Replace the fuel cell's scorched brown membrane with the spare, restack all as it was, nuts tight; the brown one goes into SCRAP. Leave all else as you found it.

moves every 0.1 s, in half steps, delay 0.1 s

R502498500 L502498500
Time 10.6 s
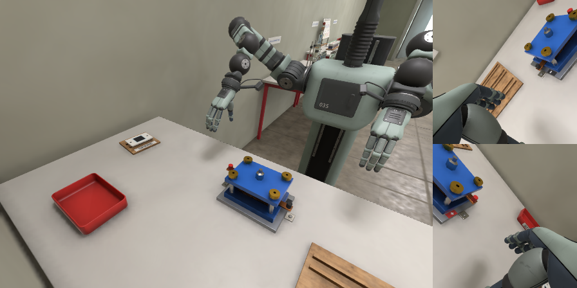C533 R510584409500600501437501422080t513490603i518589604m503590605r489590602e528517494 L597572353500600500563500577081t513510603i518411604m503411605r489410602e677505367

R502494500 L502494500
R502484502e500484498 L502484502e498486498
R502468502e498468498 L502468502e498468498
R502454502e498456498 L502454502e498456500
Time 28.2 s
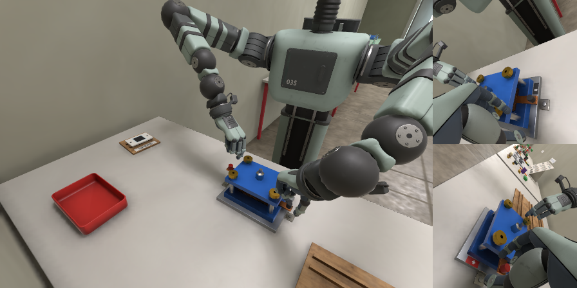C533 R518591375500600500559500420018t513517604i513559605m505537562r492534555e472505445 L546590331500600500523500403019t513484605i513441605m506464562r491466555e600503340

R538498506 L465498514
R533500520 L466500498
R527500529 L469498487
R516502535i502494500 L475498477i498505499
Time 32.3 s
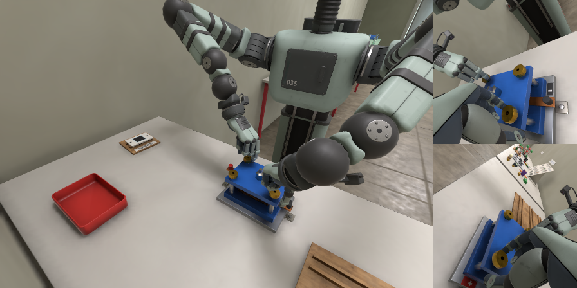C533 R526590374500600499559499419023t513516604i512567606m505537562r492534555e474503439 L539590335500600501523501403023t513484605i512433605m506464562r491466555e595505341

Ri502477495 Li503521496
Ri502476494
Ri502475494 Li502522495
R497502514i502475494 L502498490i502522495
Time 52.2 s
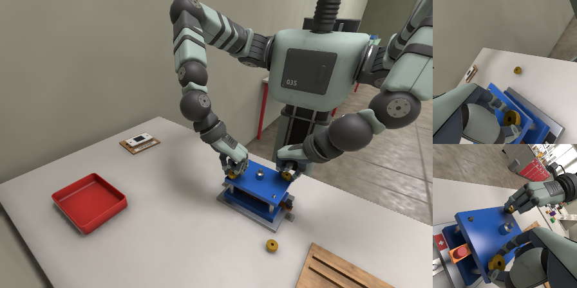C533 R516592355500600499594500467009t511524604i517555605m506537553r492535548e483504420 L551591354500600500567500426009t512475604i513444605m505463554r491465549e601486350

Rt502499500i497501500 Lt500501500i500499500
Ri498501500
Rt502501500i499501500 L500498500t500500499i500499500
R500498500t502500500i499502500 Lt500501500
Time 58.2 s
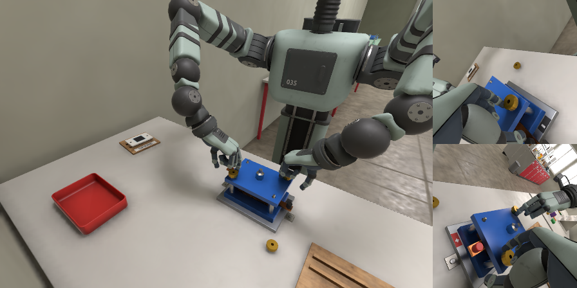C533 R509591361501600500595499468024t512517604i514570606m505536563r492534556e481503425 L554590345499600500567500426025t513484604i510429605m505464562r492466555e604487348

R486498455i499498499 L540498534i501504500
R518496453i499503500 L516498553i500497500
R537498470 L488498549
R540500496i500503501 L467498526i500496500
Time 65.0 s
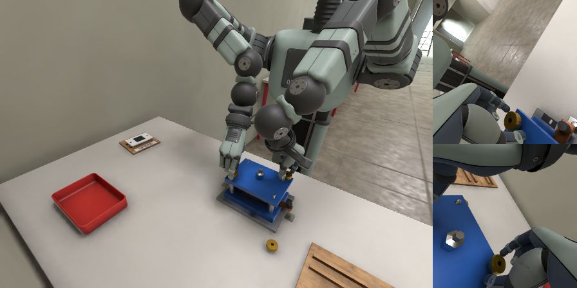C533 R516591355500600500464500407020t512516604i513562605m505536563r492534556e490497416 L551590354500600500424500435021t513484604i513438605m505464562r492466555e575494367

Rt500503500i500498500 Lt500498500i500502500
R504500502t500505500i500496500 L502500502t500496500i500505500
R504500500502500498500i500496500 L500502502t500496500
Rt500504500i500496500 L500502502t500496500i500505500
R502498500500500500500t500504500i500496500 Lt500497500i500505500
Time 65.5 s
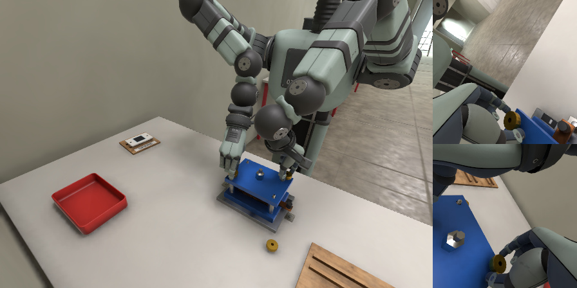C533 R516591355500600500464500407015t513520604i513559605m505536562r492534556e490498416 L551590354500600500424500435016t513481604i513441605m505464562r492466555e575494367

Rt500504500i500496500 Lt500497500i499500500
Rt500501500i500498500 Lt500497500
Rt501508498i501491498m500500498r500500499 Lt500496500
R500500502500484500500t501516495i502484495m500500497r500500497e493494512 L502500502500484500500t500496499i501508498
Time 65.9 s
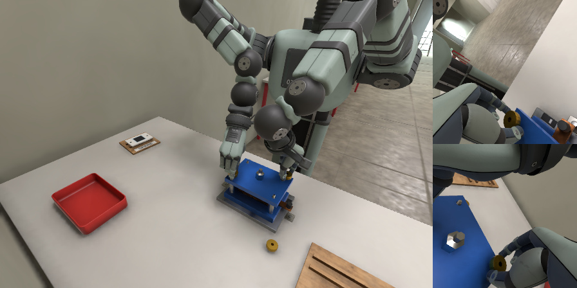C533 R516591355500600500464501407012t512522605i513557606m505536562r492534556e490497416 L551590354500600500424500435013t513478604i512442606m505464562r492466555e575494367

R500500504500446500500t502519493i503481493e480482539 L504500502500444500500t500490497i502516496m500500498r500500498
R502498504500412500500m500500497e472482553 L504500502500410500500t501483494i503522493m500500497
R502498502500394500500t501519494i503480493r500500498 L504500500500394500500t502482494r500500497e598500408
R502496502500388500500t501518494m500500497r500500498 L502500500500388500500t503481494m500500497
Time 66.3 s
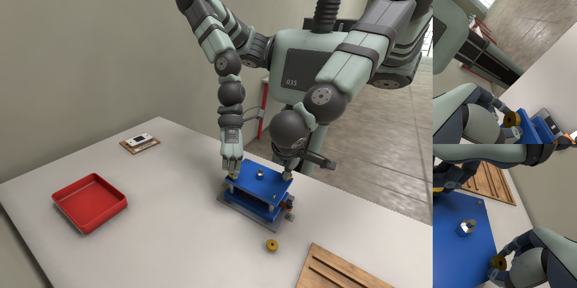C533 R516591355500600501508501400009t513525604i514556605m505536559r492534553e487494423 L551590354500600500461500408010t512477604i512445605m505464560r492466553e583494357

R500496502498390500500r500500498 L502500502500388500500r500500498
R502498500498390500500m501500497r500500498 L502500502500390500500m500500497r500500498
R502496500500390500500 L502500502500390500500r500500498
R502496502500390500500m500500498r500501498 L502500502500388500500
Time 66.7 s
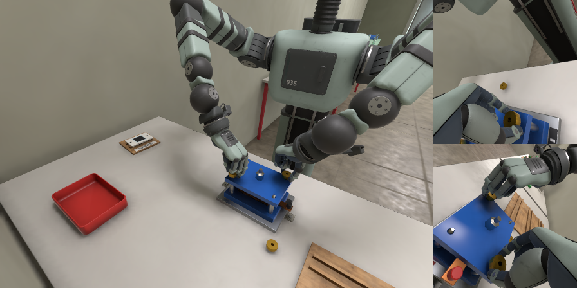C533 R516591355500600500577500437009t513524604i515556605m505536556r492534550e483499425 L551590354501600500541500409010t513477604i512445605m505463557r492466551e605492344

R502498502500390500500 L502500500498388500500m500500498r500499498
R502498502500390500500 L500500502498388500500
R502498504502390500500m500501499r500501498 L502500502498388500500e524486505
R502496504502396500500 L502500500498392500500m500499498r500499499
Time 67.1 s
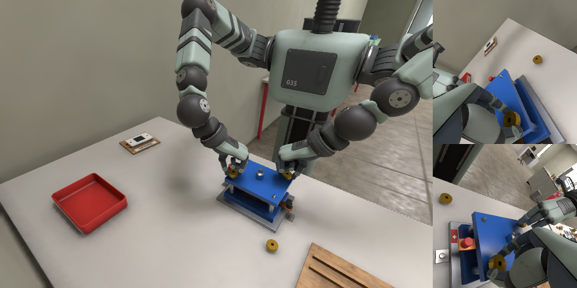C533 R516591355500600500599500512009t513524604i515556605m505536554r492535548e492502411 L551590354501600500595499469010t512477604i512445605m505463555r492465549e619489343

R502496504502406500500 L502500500498402500500
R502498504500414500500 L502500500498412500500
R502498504500420502500 L502500500498418500500
R502496504500424502500 L502500500498422500500
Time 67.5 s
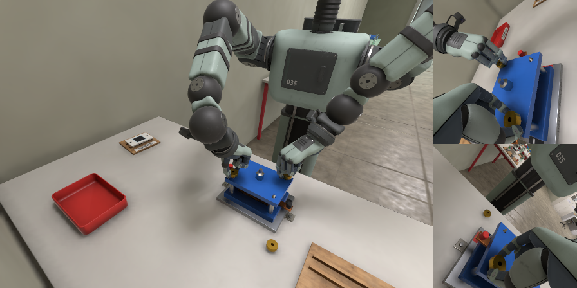C533 R516591355501600500569499572010t513524604i515556605m505537553r492536547e507506398 L551590354500600501593500537010t513476604i512445605m505462553r492465548e613483349

R502496504500426500500 L500498500498422500500
R500496504500446500500 L500498500498418500500e404498582
R502494504500476502500t503520493i501481493m500501499r500501500 L500498500498412500500e426520547
R502492502 L500498498498418500500t499482494r500499499
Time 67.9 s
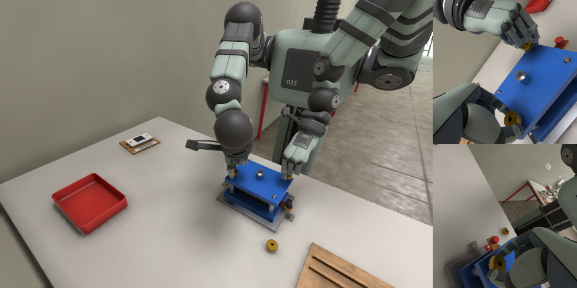C533 R516590355501600500530500595010t512524604i515555605m505537553r492536547e520507393 L551590354500600500557500582010t515476604i512445605m505462553r492465548e591478367

R500492500e490510500 L500494498498450500500
R500492502 L502490500
L502490500
L502492500
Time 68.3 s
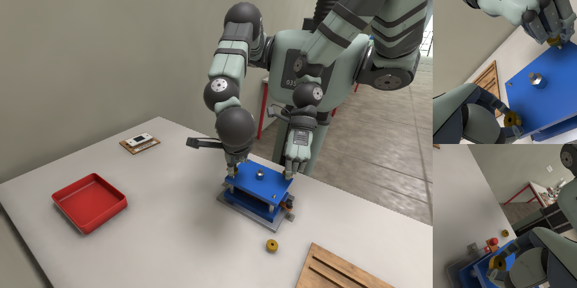C533 R516589355500600500530500595010t514524604i513555605m505538552r492536547e520508393 L551589354501600499530500595010t513477604i512445605m505463553r491464547e584480373

hold
L500496502
R500498502
L502498502
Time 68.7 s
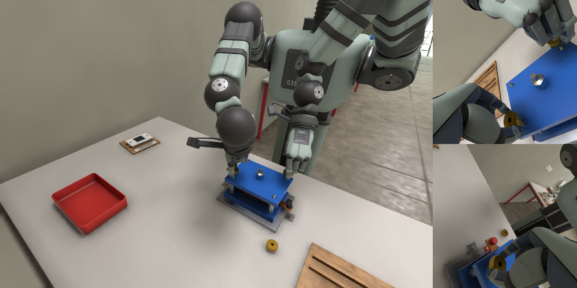C533 R516589355500600500530500595010t514524604i513555605m505538552r492536547e520507393 L551588354501600500530500595010t513477604i512445605m505463553r491464547e585479373

R502494502t501518494i503483494 L502494502t500483494i503517494
R502484502500506500500t501517495i503484495 L502484502500506502500t500484495i503516495
R500476504500516500500t500516495i502485495 L504476502500518502500t500485495i503515495e533484479
R496474506500534500500 L508474500500534500500
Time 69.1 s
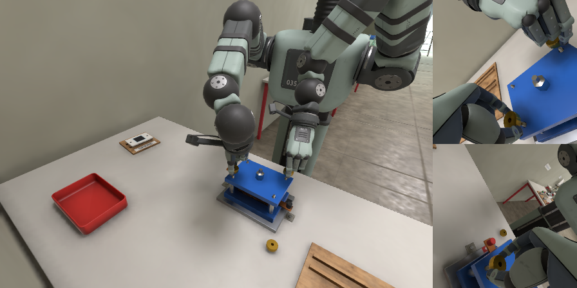C533 R516587355500600500533500594010t514524604i513555605m505538552r492536547e519507394 L551586354500600500533500594011t512477604i513445605m505463553r491464547e586478373

R488480509500548500500i502486495 L516480497502546500500t501486496
R477498513500556498500t501515496 L526500493502556500500i501514495
R469518517500560498500 L536520492500562500500
R465534518500560500500i502486496 L541534490500562500500
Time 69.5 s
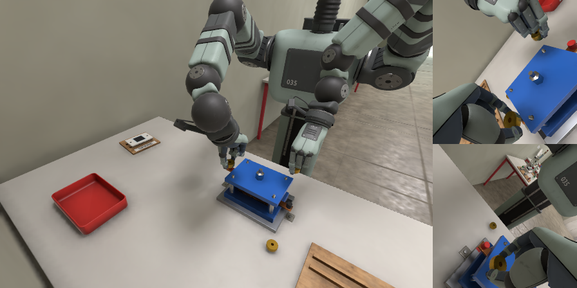C533 R512585357501600500564499577010t513523604i513555605m505538552r492536547e510503398 L555584352500600500564500577011t512477604i513445605m505463553r491464547e600476363

R461540520500560500500 L545542488500560498500
R461542522500558500500 L547544488500560498500
R461542522500558500500 L545544490500560500500
R463544522498558500500 L543544490500560502500
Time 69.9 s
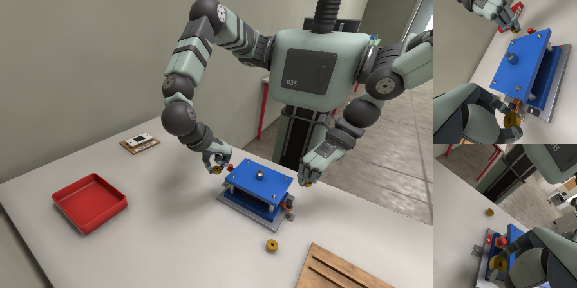C533 R504594361501600501591499542010t513524604i512556605m505538552r492536547e498505405 L564593349501600500591499542011t512477604i513445605m505463553r491464547e626489342

R463550520498564500500 L543550488500566502500t502486496i502513496
R465556520500570500500 L539556488500572500500
R475556515500564500500 L524556493498566500500
R486550507500550500500t500514496 L512550497498554500500
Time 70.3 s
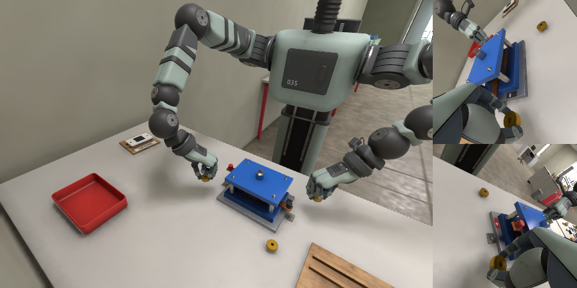C533 R496605365501600501600499495010t513524604i512556605m505538552r492536547e487509413 L572604346500600500600500496011t513477604i513445605m505463553r491464547e647506335

R494536504498528500500 L506538500500530500500
R500524502 L504526500500510500500
R504512502 L502512502e498516494
Re496510500 Le500510498
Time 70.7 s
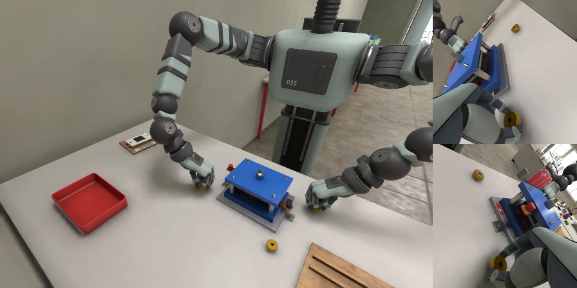C533 R495613365501600500597499477010t512524604i512556605m505538552r492536547e482513416 L573612346500600500597500477011t513477604i513445605m505463553r491464547e645511333

hold
R500498502500500500500
hold
hold
hold
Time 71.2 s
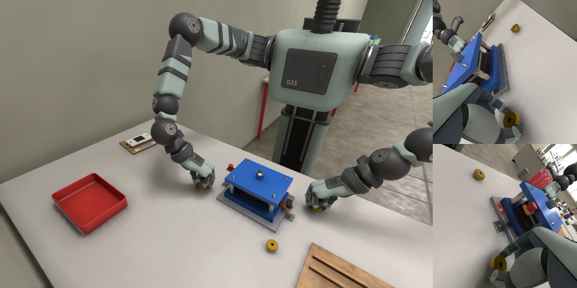C533 R495613365501600500597500477010t512524604i512556605m505538552r492536547e482514417 L573612346500600500597500477011t513477604i513445605m505463553r491464547e645512333

R500500502t500507498i501493498 L502502502t500493498i501507498
Rt500501500i500499500 L500504502t500501500i500501500
Rt500499500i500501500 L500502502i500499500
R500496502 L502498500
R502484502t500499500i500501500 L502486500t501500500i500499500
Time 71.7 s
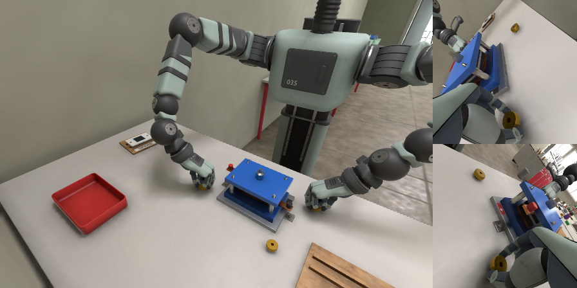C533 R495613365501600500597500477013t512522605i512558605m505538552r492536547e482514417 L573612346500600500597500477014t513479604i512444605m505463553r491464547e645512332

R502468502500502500500t500499500 L500472502500496500500t500501500i500499500
R504446502500506500500t500495500i500505500 L498458500500478500500t500505500i500495500
R508430500500510500500t500491500i500508500m500499504r500499504 L496454496500456500500t500508500i500492500m500501504r500501504
R532420495500514500500t501490500i501509500m500500505 L489452487498436500500t500509500i500491500m500501506
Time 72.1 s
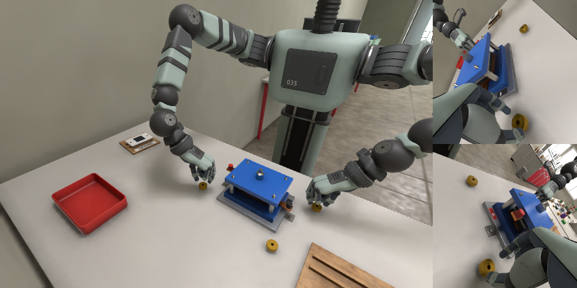C533 R496605365500600500597500474017t512519605i512561605m505538553r492536547e482509419 L573606345500600500599500488018t513482604i512440605m505463553r491464547e647509334

R559418489500518500500i500505500m500500505r500499504 L481454475498426500500t500506500m500501506r500501504
R577426482500520500500i500502500m500500505r500499504 L476454467498422500500m500500505r500501504
R587436478500520500500m500499504r500499504 L474456463500420500500m500500504r500501504
R591440476500518500500m500499504r500499504 L474458463500422500500e401432523
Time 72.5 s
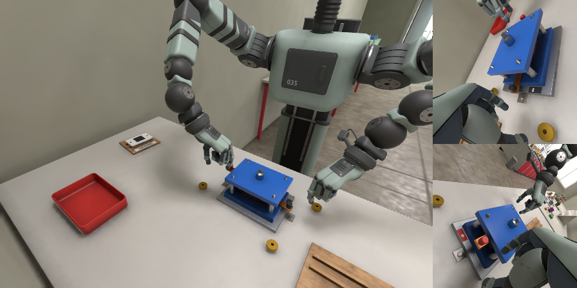C533 R508589362500600500592500462028t512511605i512567605m505537559r492535553e486496423 L569596339500600500591500541028t513489604i512433605m505464560r492465553e644500337

R591442478500518500500 L476460465500428500500r500501502e396438533
R587448480500518500500 L481468475498444500500e414454532
R579458482500516500500 L489478485498462500500e441472523
R559492487500516500500 L496490492500480502500e469488511
